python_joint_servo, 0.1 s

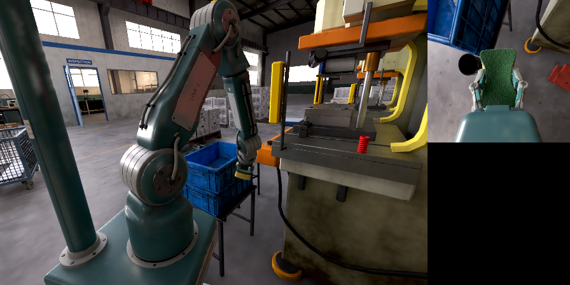R joints 29 28 134 114 27 46, 450 -144 827, 60 13 -79, -2 -98 -18, 43. Base. Camera -278 -226 1174, 92 28 -29, 28 -96 -4
arm.servo_j([0.506, 0.483, 2.330, 1.989, 0.464, 0.795])
arm.gripper.move(0.043)
base.move(0.000, 0.000, 0.000)

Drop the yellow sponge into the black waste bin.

arm.servo_j([0.426, 0.553, 2.358, 2.105, 0.524, 0.674])
arm.gripper.move(0.041)
